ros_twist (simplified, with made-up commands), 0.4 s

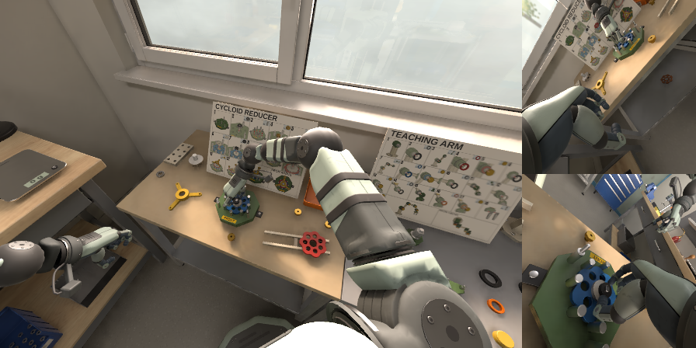R 549 -116 36, 3 3 -100, -32 95 2, 14, tips 14 21 91, 14 56 92, 6 37 52, -8 36 47. L 461 230 121, -1 0 -100, -70 71 0, 18, tips 13 -18 91, 14 -61 92, 5 -36 62, -8 -34 55. Base. Head -24 47. Camera 127 -31 648, 62 -28 -74, -41 -91 0

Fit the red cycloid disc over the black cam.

right_twist: {linear: {x: 0.000, y: 0.000, z: -0.002}, angular: {x: 0.00, y: 0.00, z: 0.00}}
right_gripper: {position: 0.019}
right_thumb: {thumb_x: 0.001, thumb_y: -0.003, thumb_z: -0.002}
right_index: {index_x: -0.001, index_y: 0.006, index_z: 0.000}
right_middle: {middle_x: 0.000, middle_y: -0.003, middle_z: 0.020}
right_ring: {ring_x: 0.000, ring_y: -0.006, ring_z: 0.017}
left_twist: {linear: {x: 0.000, y: 0.000, z: 0.000}, angular: {x: 0.00, y: 0.00, z: 0.00}}
left_gripper: {position: 0.018}
left_thumb: {thumb_x: 0.000, thumb_y: 0.000, thumb_z: 0.000}
left_index: {index_x: 0.000, index_y: 0.000, index_z: 0.000}
left_middle: {middle_x: 0.000, middle_y: 0.000, middle_z: 0.000}
left_ring: {ring_x: 0.000, ring_y: 0.000, ring_z: 0.000}
cmd_vel: {linear: {x: 0.000, y: 0.000}, angular: {z: 0.000}}
head: {pan: 0.00, tilt: 0.00}
